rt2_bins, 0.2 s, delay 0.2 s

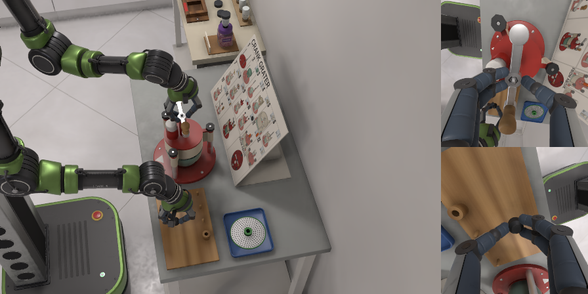R 457 -260 61, -7 2 -100, -96 28 7, 12, tips 0 -15 144, 12 15 146, -12 14 146. L 525 3 232, -5 0 -100, 100 4 -5, 18, tips 0 18 144, 12 -17 146, -12 -17 146. Base. Camera 407 -1062 1570, 13 56 -82, 98 -20 2

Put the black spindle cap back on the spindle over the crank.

0 129 128 164 128 128 128 255 128 128 128 128 128 128 128 128 128 126 136 139 128 128 133 177 128 137 129 128 119 129 128 119 129 128 128 128
